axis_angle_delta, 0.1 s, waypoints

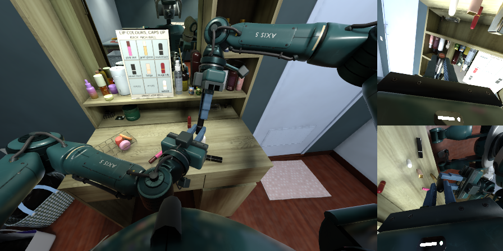R 417 -91 984, -39 20 -90, -92 1 40, 18. L 394 -75 941, 83 -54 -10, 54 84 -3, 19. Base. Head -7 41. Camera 113 -10 1211, 75 -9 -66, -12 -99 0

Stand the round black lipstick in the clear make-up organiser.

right position: -0.3 0.3 -0.8; rotation: -0.14 0.89 0.44 0.7; gripper: 0.0
left position: 0.3 -0.2 0.9; rotation: -0.55 -0.84 -0.06 1.8; gripper: 1.5
base: 0.0 0.0 0.0
head: 0.6 0.0
